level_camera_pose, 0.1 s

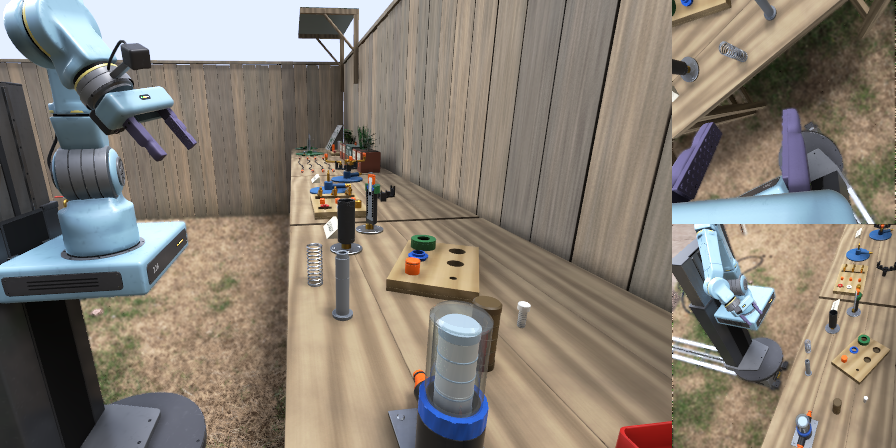R -252 37 511, 60 80 -3, -27 17 -95, 59. Camera 304, 0 28 96, 100 1 0
R437509378560580497473517405059

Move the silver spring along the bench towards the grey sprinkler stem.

R449515382558581498479513403056
